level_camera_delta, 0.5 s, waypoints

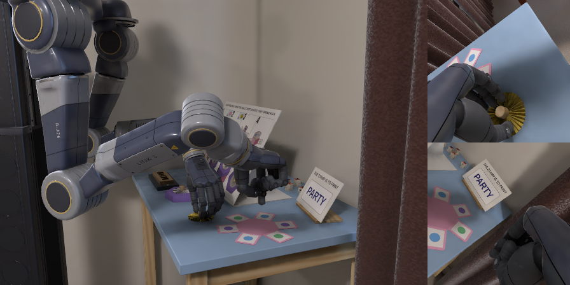R 89 241 690, 19 97 18, 69 -26 67, 0, tips 21 44 80, 17 48 125, 6 43 74, -10 40 66, -22 39 60. L -42 350 925, 1 100 0, -47 0 88, 29, tips 15 -25 124, 21 -69 125, 4 -69 125, -12 -70 122, -28 -72 109. Base. Camera 369, 0 18 98, 100 2 0

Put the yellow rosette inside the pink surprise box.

R500500500t500500500i500500500m500501501r500500500l500500500 L500499500500500500487t500493500i500505500m500509500r500509500l500509500 B500500500
